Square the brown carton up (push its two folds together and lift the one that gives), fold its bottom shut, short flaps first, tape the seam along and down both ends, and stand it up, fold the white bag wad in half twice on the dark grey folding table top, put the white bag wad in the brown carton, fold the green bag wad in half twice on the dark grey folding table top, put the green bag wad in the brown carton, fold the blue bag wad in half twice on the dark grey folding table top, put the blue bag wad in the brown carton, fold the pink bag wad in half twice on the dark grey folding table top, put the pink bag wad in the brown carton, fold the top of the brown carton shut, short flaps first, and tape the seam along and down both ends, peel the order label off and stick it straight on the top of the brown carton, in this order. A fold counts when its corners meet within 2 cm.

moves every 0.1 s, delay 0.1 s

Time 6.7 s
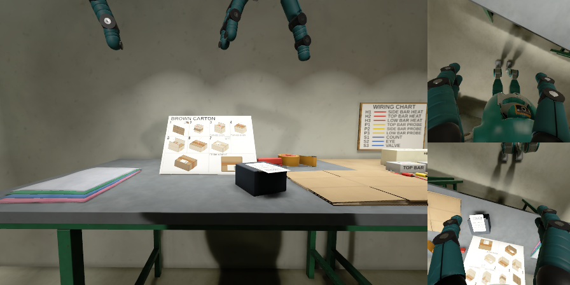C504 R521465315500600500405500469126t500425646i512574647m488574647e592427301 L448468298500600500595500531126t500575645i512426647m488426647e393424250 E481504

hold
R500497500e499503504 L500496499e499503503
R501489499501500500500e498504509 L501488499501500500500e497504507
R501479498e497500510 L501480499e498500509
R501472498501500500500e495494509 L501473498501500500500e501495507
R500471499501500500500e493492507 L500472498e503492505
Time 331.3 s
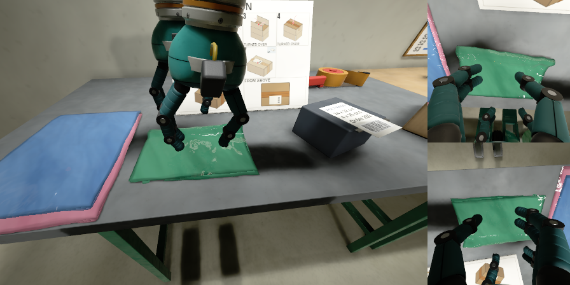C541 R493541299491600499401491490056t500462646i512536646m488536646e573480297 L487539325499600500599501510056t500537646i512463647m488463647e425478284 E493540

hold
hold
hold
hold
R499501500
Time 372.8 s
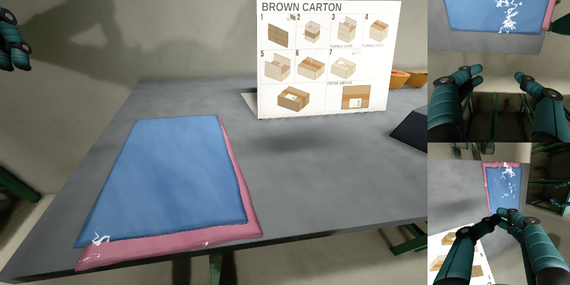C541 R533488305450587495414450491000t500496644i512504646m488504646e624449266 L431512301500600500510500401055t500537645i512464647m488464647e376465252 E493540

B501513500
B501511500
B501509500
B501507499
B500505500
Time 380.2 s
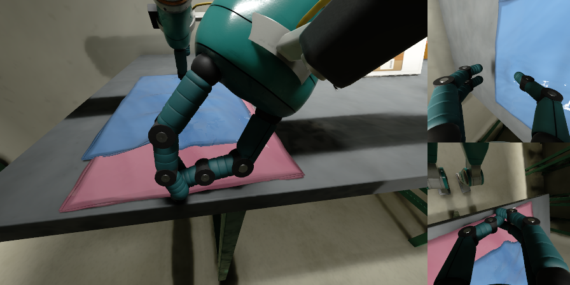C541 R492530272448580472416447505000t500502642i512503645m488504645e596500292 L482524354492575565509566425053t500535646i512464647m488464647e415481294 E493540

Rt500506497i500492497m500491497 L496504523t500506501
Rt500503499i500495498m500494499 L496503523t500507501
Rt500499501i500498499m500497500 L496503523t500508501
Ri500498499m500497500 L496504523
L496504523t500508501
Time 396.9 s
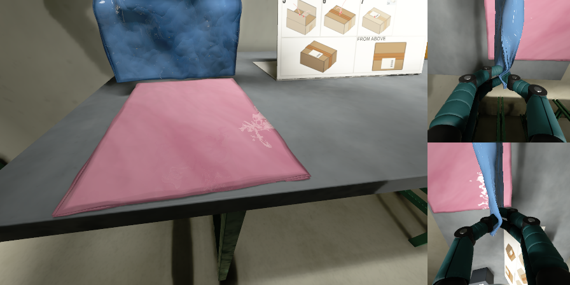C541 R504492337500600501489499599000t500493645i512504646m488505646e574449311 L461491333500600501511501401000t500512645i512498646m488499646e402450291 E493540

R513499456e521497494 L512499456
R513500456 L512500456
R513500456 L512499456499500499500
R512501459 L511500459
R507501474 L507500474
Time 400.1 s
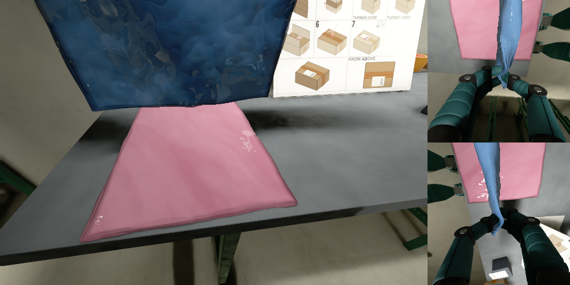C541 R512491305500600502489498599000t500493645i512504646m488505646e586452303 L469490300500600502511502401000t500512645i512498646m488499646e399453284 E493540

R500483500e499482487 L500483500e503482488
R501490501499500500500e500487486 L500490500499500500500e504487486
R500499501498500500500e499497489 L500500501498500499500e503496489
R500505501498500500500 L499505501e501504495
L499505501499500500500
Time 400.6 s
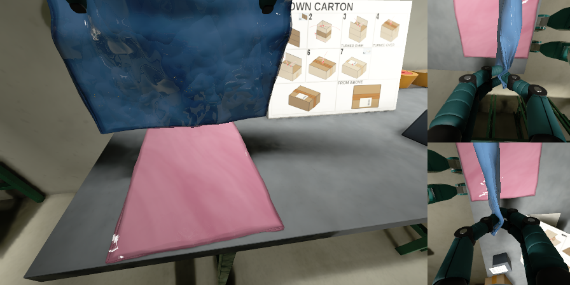C541 R512499304500600501489499599000t500493645i512504646m488505646e585458295 L469498300500600500511500401000t500512645i512498646m488499646e401458276 E493540

hold
hold
hold
hold
B500498500
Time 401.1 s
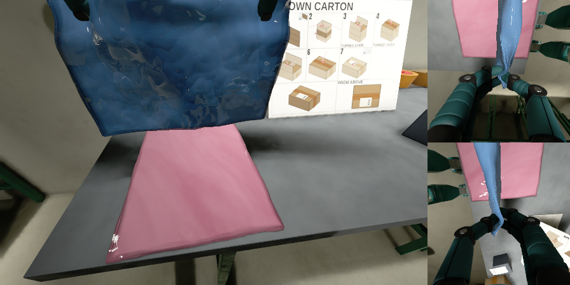C541 R512499304500600500489500599000t500493645i512504646m488505646e585458295 L469498300500600500511500401000t500512645i512498646m488499646e401459276 E493540

B499494500
B498489500
R502499500500500500500 B497484500
B496480500
B495477500
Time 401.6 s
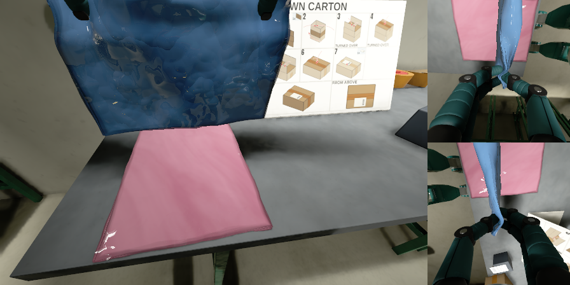C541 R512499304500600500489500599000t500493645i512504646m488505646e584458295 L469498300500600500511500401000t500512645i512498646m488499646e400459276 E493540

B495474500
B495471500
B494468500
B494465500
B493464500
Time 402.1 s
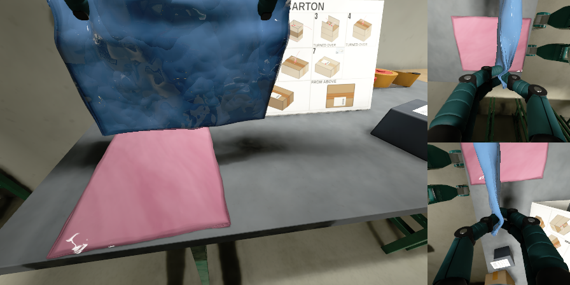C541 R512499304500600500489500599000t500493645i512504646m488505646e583458295 L469498300500600500511500401000t500512645i512498646m488499646e400459276 E493540

B493463500
B493463500
B493462500
R501500500 B493463500
L500500500 B493464500
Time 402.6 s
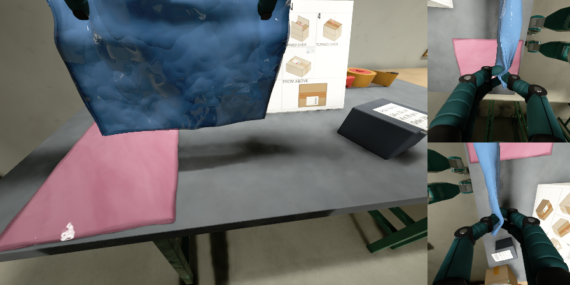C541 R512499304500600500489500599000t500493645i512504646m488505646e583458295 L469498300500600500511500401000t500512645i512498646m488499646e399459276 E493540

B494466500
B494467500
B494470500
B495473500
B496477500
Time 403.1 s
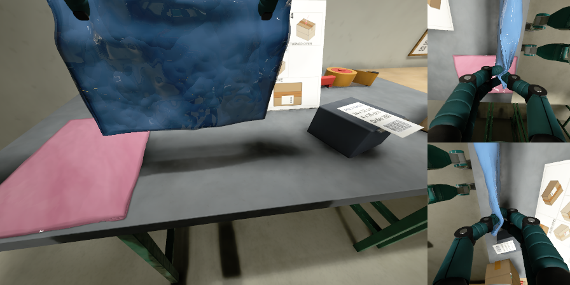C541 R512499304500600500489500599000t500493645i512504646m488505646e583458295 L469498300500600500511500401000t500512645i512498646m488499646e400459276 E493540

B496480500
B497484500
B498488500
B499493500
hold
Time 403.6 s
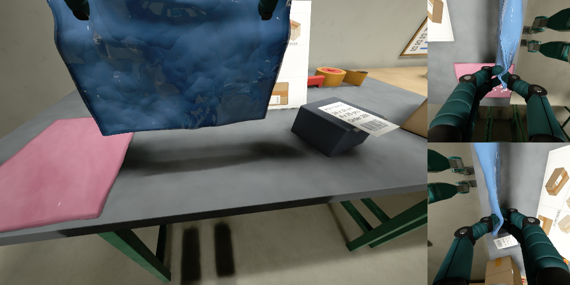C541 R512499304500600500489500599000t500493645i512504646m488505646e585458295 L469498300500600500511500401000t500512645i512498646m488499646e401459276 E493540

hold
hold
hold
hold
R501514488e505497498 L502513488e494497496
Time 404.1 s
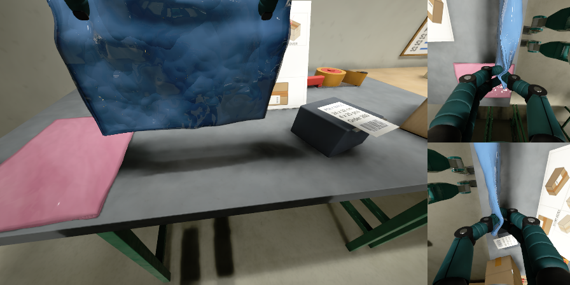C541 R512499304500600500489500599000t500493645i512504646m488505646e585458295 L469498300500600500511500401000t500512645i512498646m488499646e401459276 E493540

R502528477e509501497 L502527477e491500494
R503532472e508510498 L503531472
R503532473e505516499 L503531473
R502532478499500500500e503517499 L503531478
R501530485 L502530485
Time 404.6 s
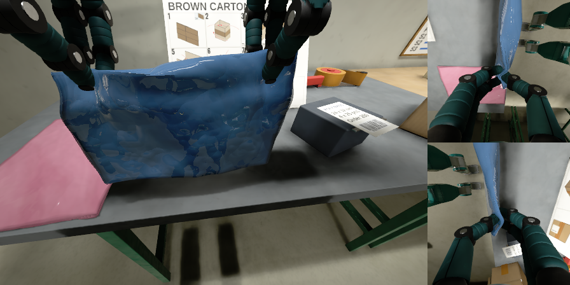C541 R513514292500600500489500599000t500493645i512504646m488505646e588462294 L471512288500600500511500401000t500512645i512498646m488499646e398462274 E493540

R500527496498500500500 L500527496498500500500
R499524506497500500500 L498524506496500499500i500517490
R498522514496500500500 L497522513496500499500
R498521518496500499500 L497522517497501500500
R498521521497500499500 L497521520497501500500
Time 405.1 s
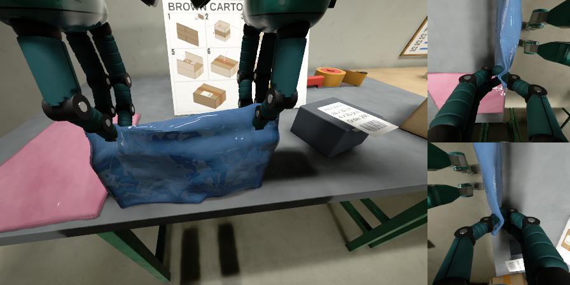C541 R513528293500600495490505599000t500493645i512504646m488505646e588470294 L470526289500600495511495401000t500512645i512499646m488499646e398471273 E493540

R498520523497500500500 L497520522497500499500
R497520524497500500500 L496520524497500499500
R497519525498500500500 L496520525498500500500
R497518525498499500500 L496519525498500500500
R498517526497500500500 L496517525497500500500
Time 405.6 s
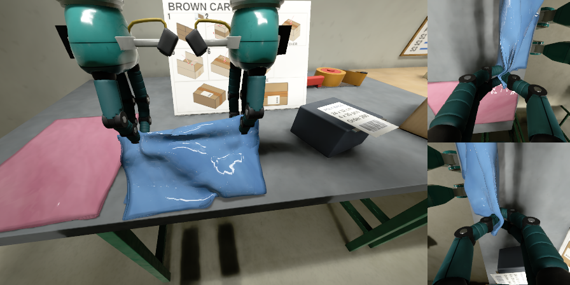C541 R512538305501599490490510599000t500493645i512504646m488505646e585476294 L469536300501599490511490401000t500512645i512499646m488499646e401477275 E493540

R497517526497500500500 L496517525497500500500
R497516525498500500500 L496516525498500500500
R498515523498500500500 L496514523498500500500
R498513521498500499500 L497512520
R498511519 L497511518499500500500
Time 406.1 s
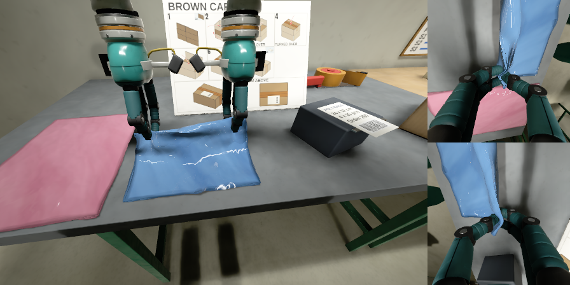C541 R510547319501599483489517598000t500493645i512504646m488505646e577481296 L467546315501599484511484402000t500512645i512499646m488499646e408481277 E493540

R498510518499500500500 L497511518499500499500
R499510518499500500500 L497510518499500500500
R499509517499500500500 L498509516499500500500
R500505511 L498505510
hold
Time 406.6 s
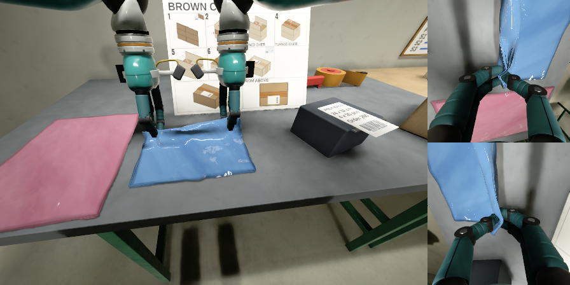C541 R509553328502598481489520598000t500493645i512504646m488505646e569484296 L467551324502598481511481402000t500512645i512499646m488499646e415484280 E493540

hold
hold
Lt500476487
Rt500516490i500489493m500489493 Lt500484491i500509494m500511493
Rt500499497i500505498m500504498 Lt500498498i500493499m500493499
Rt500486500i500515500m500515500 Lt500509501i500482501m500482500
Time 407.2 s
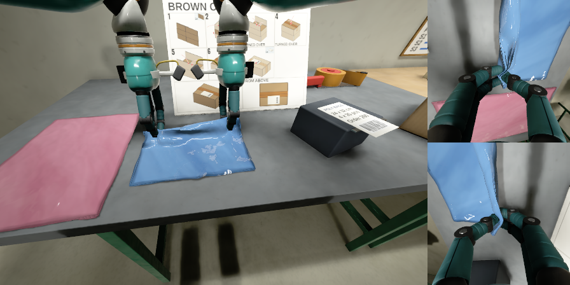C541 R509553329502598481489519598000t500493645i512505646m488505646e569484296 L466552324502598481511481402000t500512644i512498646m488498646e416484280 E493540

R500499500t500484501i500517501m500516501 L500499500t500511501i500481501m500480500
Rt500486502m500514501 Lt500511502m500484501
Rt500494501i500506501m500506501 Lt500505501i500494501m500493501
Rt500499500 Lt500501500i500499500
Rt500501500
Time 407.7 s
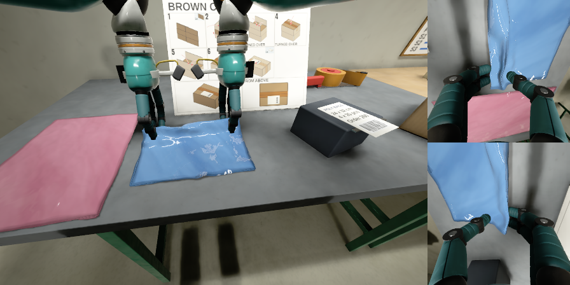C541 R509553329502598481489519598027t500477645i512521647m488521646e569484296 L466552324502598481511481402026t500522646i512479646m488478647e416484280 E493540

Rm500499500 L500499500m500501500
Ri500499500
R500499500
hold
L500499500
R500498500t500495501i500504500m500504500 L500497501t500505500i500496500m500496500
R500488501t500487501i500513500m500513500 L500488501t500513500i500487500m500487500
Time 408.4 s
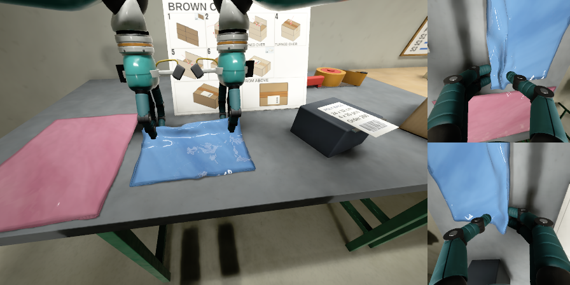C541 R509553329502598481489519598026t500478645i512521647m488521647e569484296 L466551324502598482511481402026t500522645i512479646m488479647e415484280 E493540

R500477502t500486500i500515500m500514500 L500478502t500514500i500486500m500486500
R500474500 L499475503
R500478497500499500500 L500478504499499500500e500485504
R500485493500492501500t500498500 L500487503500493501500e499490502
R502492489501485501500 L500494502501486502500i500499500
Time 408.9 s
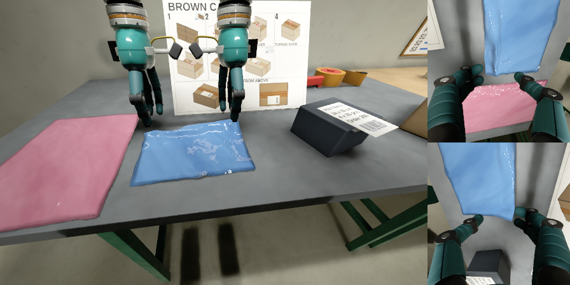C541 R509542328502598481489519598054t500464645i512535647m488535647e570479297 L466541325502598481511481402054t500536645i512465646m488465647e415478281 E493540

R502496485501482501500 L499498501502482502500
R502500483501482502500 L499500501502481502500
R502501482501482502500 L499500501502482502500
R502500482501482502500 L500499502502482502500
R502500482501482502500 L501500502501482502500
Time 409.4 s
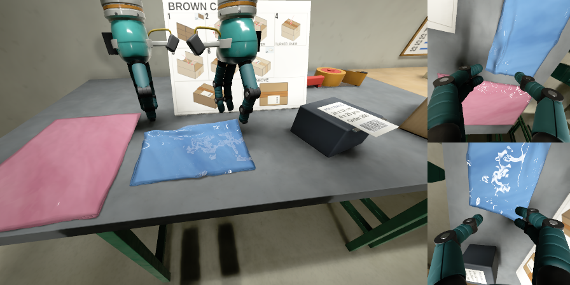C541 R510540321504599485459515590055t500463646i512536647m488536647e575478297 L466539326504599485541485410055t500537645i512464646m488465647e413478280 E493540

R502500482501482502500 L500500502501482502500
R502501482501482501500 L500501502502482502500
R502500482501482501500 L500501502502482502500
R501500482501481502500 L500500501502482502500e497497500
R502500482501481502500 L501500501502482502500
